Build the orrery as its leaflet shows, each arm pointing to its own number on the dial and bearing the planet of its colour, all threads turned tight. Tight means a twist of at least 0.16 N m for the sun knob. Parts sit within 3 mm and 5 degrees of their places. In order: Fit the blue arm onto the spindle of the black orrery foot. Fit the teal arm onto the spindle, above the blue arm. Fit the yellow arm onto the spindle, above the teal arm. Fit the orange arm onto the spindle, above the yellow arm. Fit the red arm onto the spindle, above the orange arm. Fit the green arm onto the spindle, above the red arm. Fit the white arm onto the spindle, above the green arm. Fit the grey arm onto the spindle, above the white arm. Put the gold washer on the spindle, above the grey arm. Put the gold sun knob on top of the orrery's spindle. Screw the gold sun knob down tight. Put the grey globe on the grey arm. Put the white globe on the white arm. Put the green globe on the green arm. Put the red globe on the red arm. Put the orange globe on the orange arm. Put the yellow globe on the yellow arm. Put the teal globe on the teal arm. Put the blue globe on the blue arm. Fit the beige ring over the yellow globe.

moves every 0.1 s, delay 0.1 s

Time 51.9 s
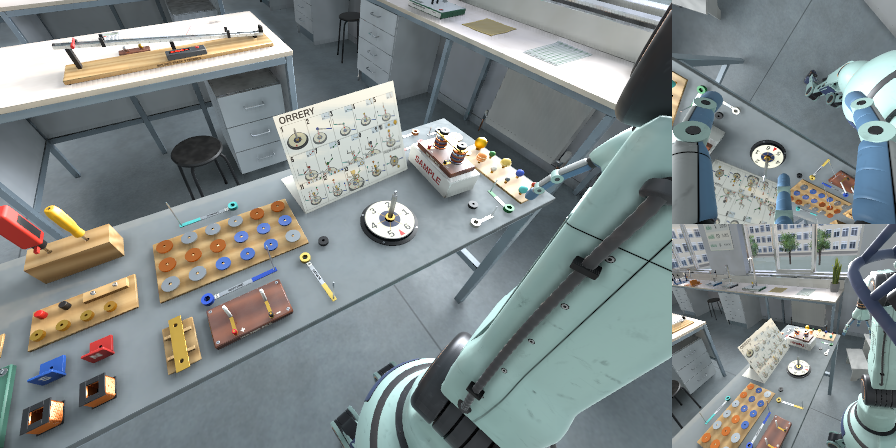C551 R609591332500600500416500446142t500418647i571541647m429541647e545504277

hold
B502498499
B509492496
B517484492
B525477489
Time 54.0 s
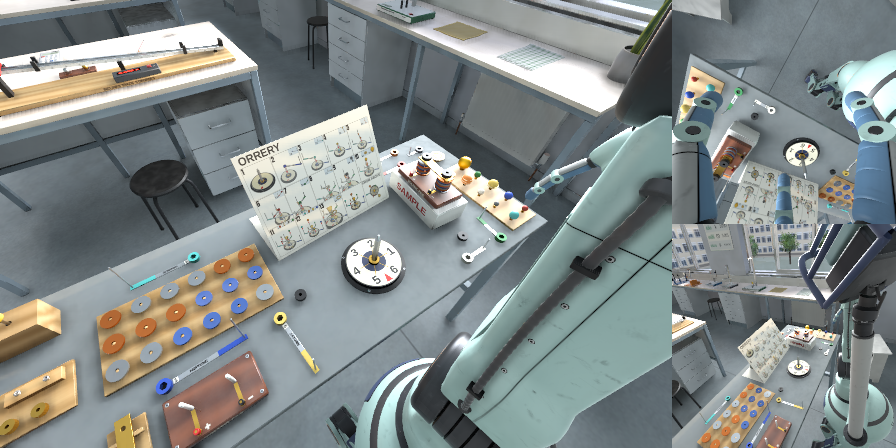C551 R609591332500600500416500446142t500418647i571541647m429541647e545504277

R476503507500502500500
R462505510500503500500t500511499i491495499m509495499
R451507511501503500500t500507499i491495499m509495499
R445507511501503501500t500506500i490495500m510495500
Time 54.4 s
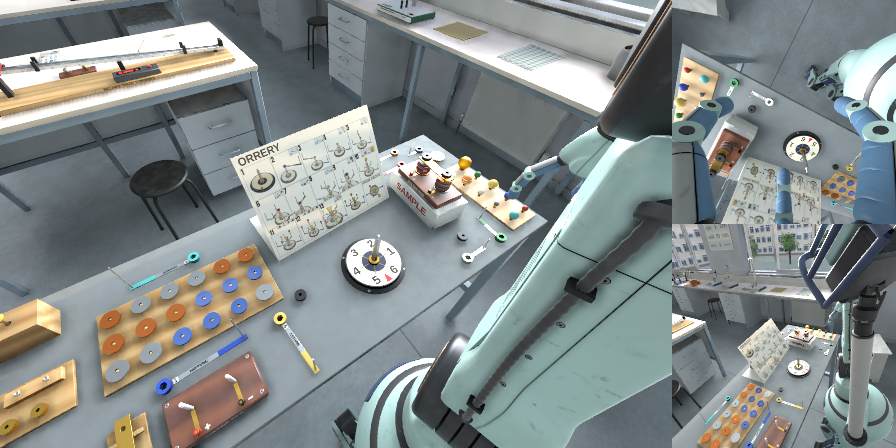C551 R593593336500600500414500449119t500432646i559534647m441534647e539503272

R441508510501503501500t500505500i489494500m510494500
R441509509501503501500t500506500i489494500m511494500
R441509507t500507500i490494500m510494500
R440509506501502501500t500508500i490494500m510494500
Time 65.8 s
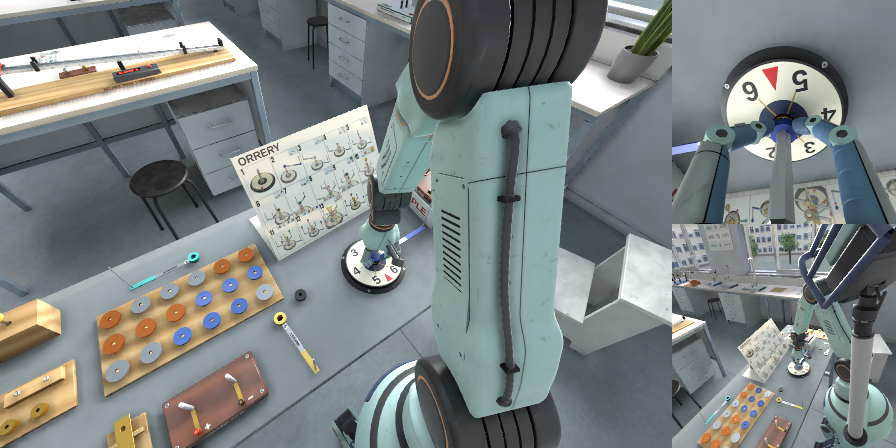C551 R525659350500600504402499519024t500479646i518509646m483509645e529518309

hold
R499500500500501500500
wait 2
Rt500510496i488494495m511493495
Rt500499500i499500500m501500500
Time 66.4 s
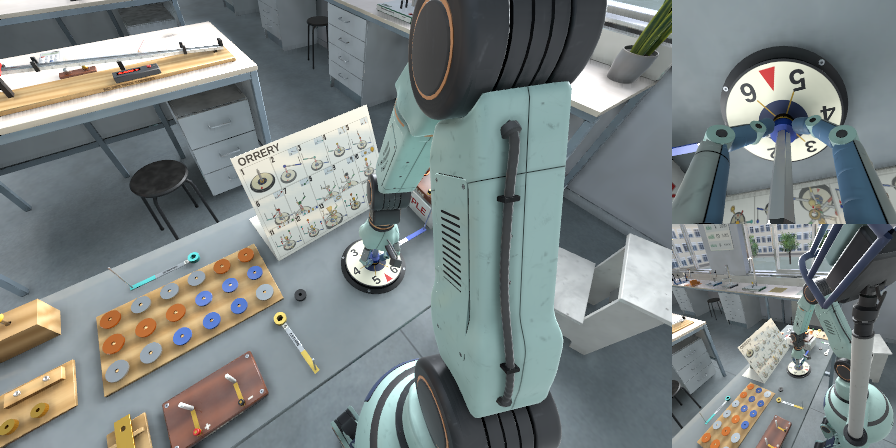C551 R525659350500600504402499522024t500479646i518509646m483509645e529518309

Rt500498500i502501500m498501500
Rt500496500i503502500m497502500
Rt500495500i506504500m494504500
Rt500495500
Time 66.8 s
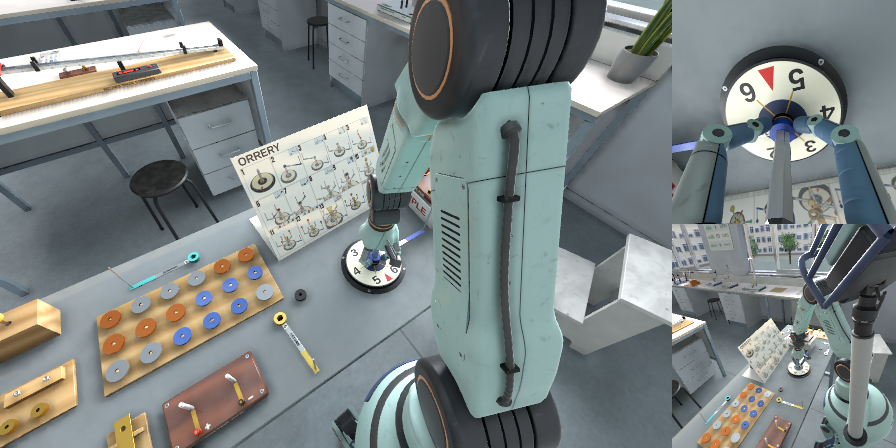C551 R525658350500600504402499522030t500475646i520510646m480511646e529518309

Rt500497500
Ri502502500
R501494500
R501483500
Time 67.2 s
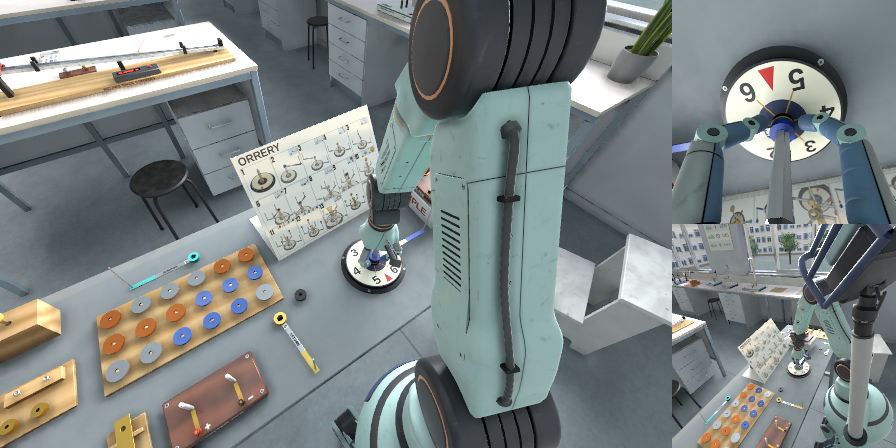C551 R525658350500600504402499522040t500471646i525514646m476514646e529518309

R500469500
R500455500
R499450500t500499500m499501500
R495452500500499500500
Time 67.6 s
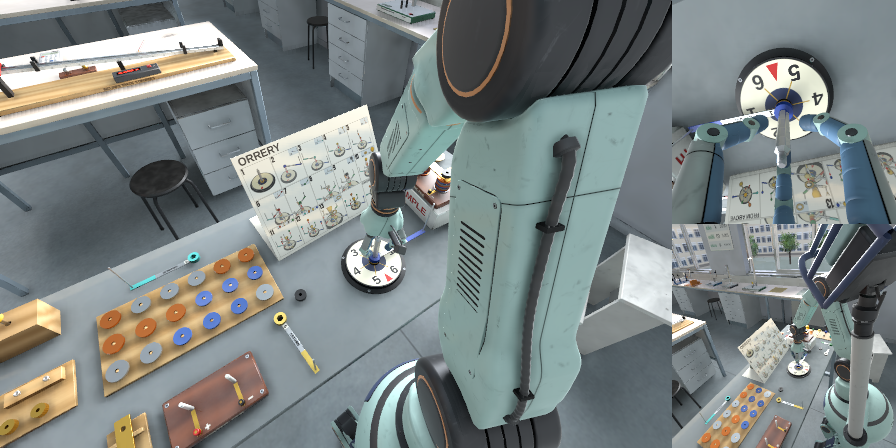C551 R525643350500600505402499522041t500471646i525514646m476514646e531511298

R483460500499497500500
R465470502499494500500
R450480503499492499500
R442488502499491499500
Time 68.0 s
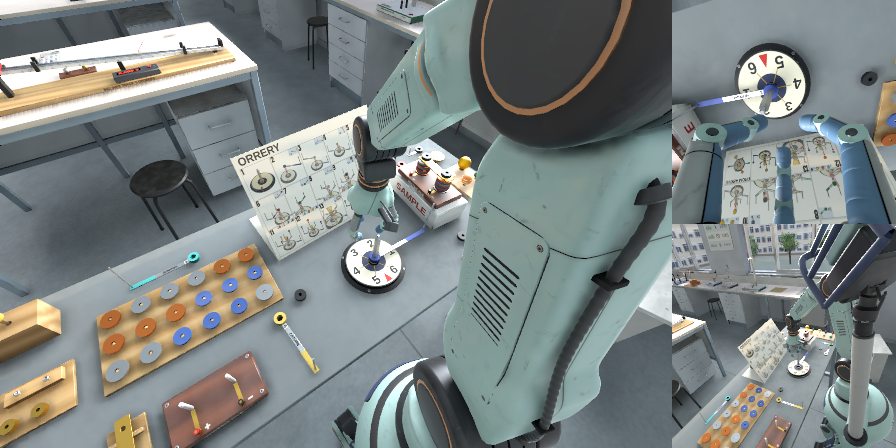C551 R514627351500600504401499515042t500470646i525514646m475515646e532507285

R441495502499491500500
R440499502499492501500
R439502502499493501500
R439504502499494501500
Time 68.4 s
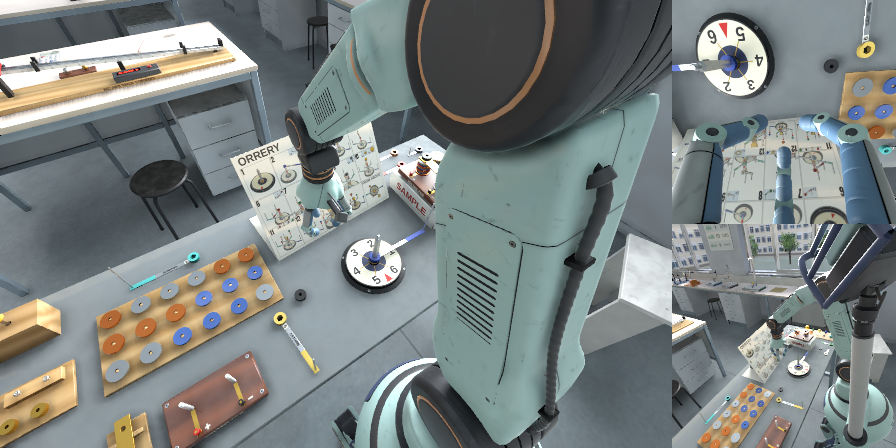C551 R488624351501600503400501503042t500470646i525514646m475515646e525509288

R439507502500495501500
R439509503500495501500
R440510503499496501500
R439512502499497501500
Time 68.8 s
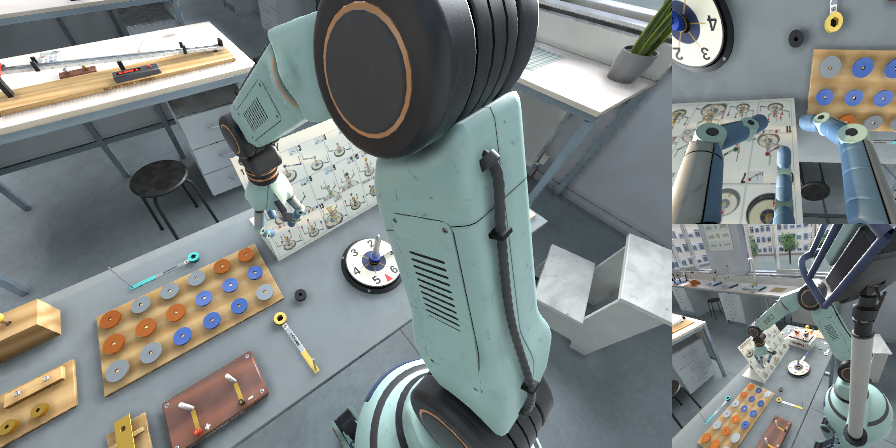C551 R461627352501600502400501495042t500470646i525514646m475515646e512515296

R440514502
R440516502500499501500
R442518502
R442520502
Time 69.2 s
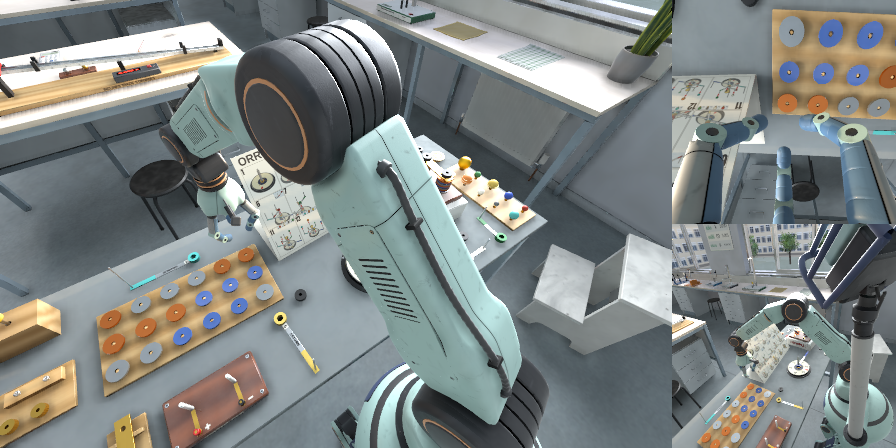C551 R435633353501600501400501493042t500470646i525514646m475515646e496527303

R443522503499500501500
R445525503
R449530502
R455534502500501502500
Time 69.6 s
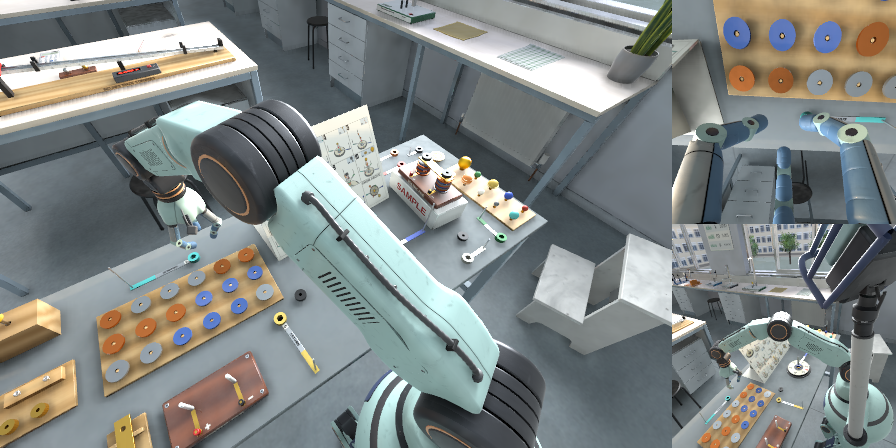C551 R411642354501600500400501492042t500470646i525514646m475515646e479545307

R468533501
R482528501
R492519501
hold
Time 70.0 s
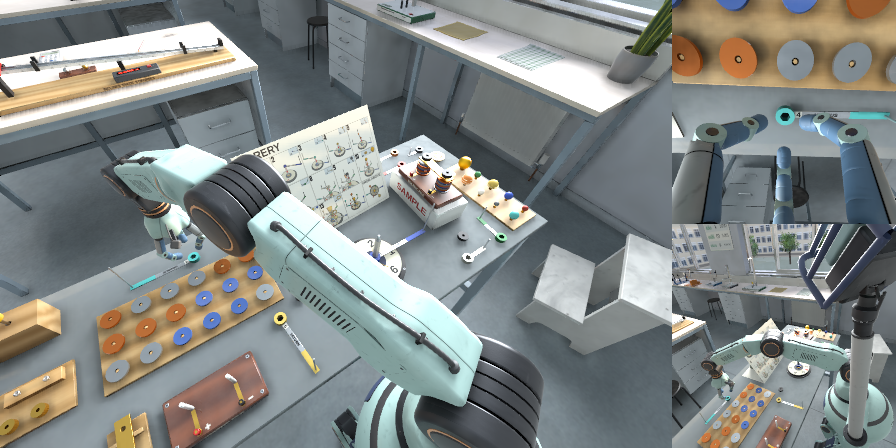C551 R399655354500600500400500493042t500470646i525514646m475515646e469564310

hold
hold
R500508500500501500500
R500515500
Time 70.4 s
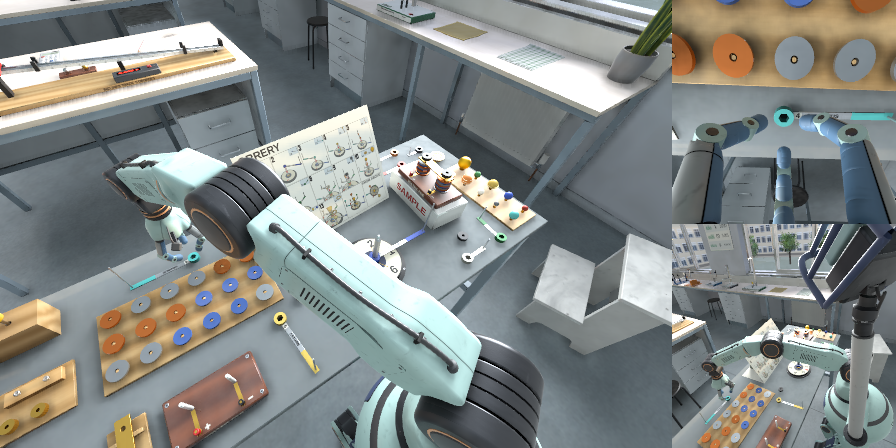C551 R399656354500600500400500493042t500470646i525514646m475515646e469566310

R500519501
R500519501
R500516500
R500511500
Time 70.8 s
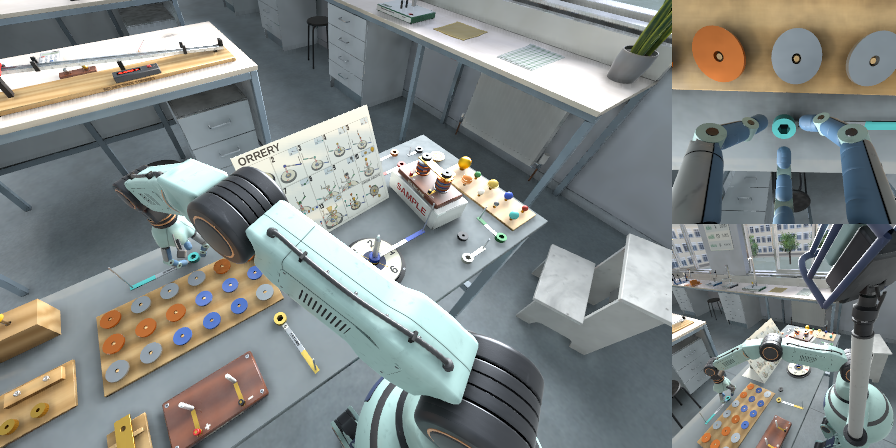C551 R399664354500600500400500494042t500470646i525514646m475515646e468570311

R500506500
R500502500
hold
Rt500504500i497498500m503498500
hold
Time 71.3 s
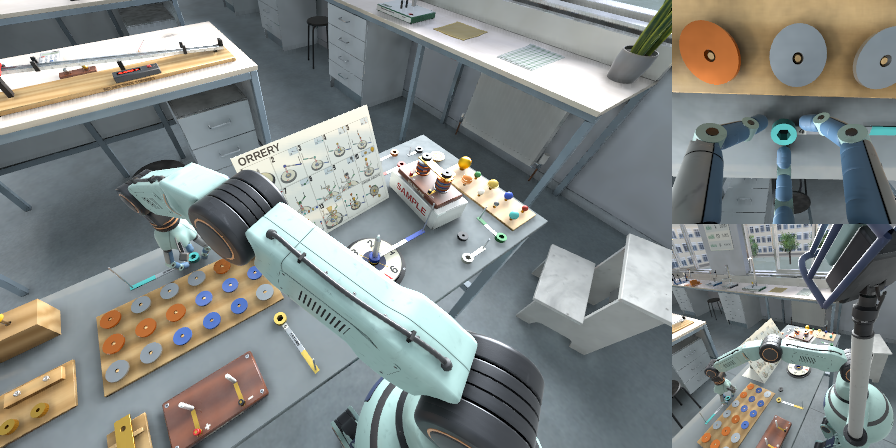C551 R399667354500600500400500494041t500471646i524514646m475514646e467571311

Rt500504500m503498500
Rt500504500i497498500m503498500
Rt500504500i497498500m503498500
Rt500504500i497498500m504498500
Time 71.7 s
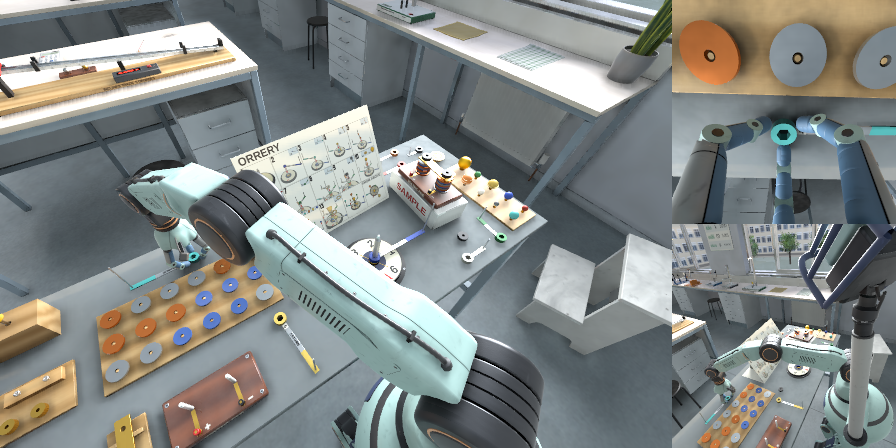C551 R399667354500600500400500494031t500477646i521512646m479512646e467571311

Rt500504500i497498500
Rt500504500i497498500m504498500
Rt500499500i500501500m501500500
Rt500506497i491495496m509494496
Rt500514493i482490490m518489490
